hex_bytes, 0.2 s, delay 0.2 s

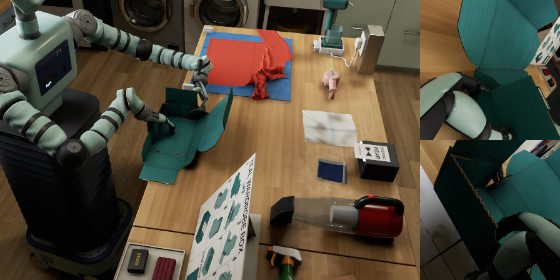R -169 1053 1204, 3 100 0, 99 -3 12, 63, tips 13 3 105, 18 78 105, 3 81 104. L -59 997 1311, -65 10 -75, -68 -51 52, 55, tips 12 -9 105, 18 -74 106, 4 -79 105. Base. Camera 1966, 1 67 74, 100 -2 0

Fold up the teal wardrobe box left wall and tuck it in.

80080080080080080040B8008008008008008008008008007FB8057DC8DA8037ED40E7F382E7FF7FF7F18008027EB801800800800
